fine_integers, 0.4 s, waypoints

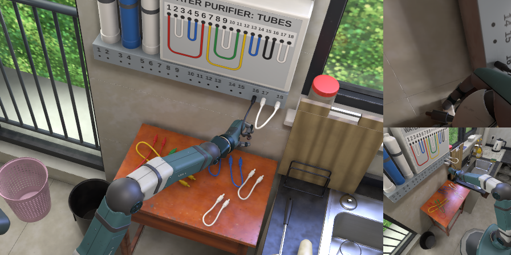R 745 -266 295, 48 -50 -72, 86 9 50, 17, tips 15 24 124, 15 69 125, 6 43 75. Base. Camera -333 -455 1649, 59 22 -78, 40 -91 4
74544,-26567,29503,17239,16363,22,1687,1471,2422,12419,1511,6870,12520,634,4347,7455,0,0,0

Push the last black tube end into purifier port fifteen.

74450,-26514,29691,17247,16354,21,695,1523,3088,12370,1555,6181,12543,637,4343,7468,-2,0,0
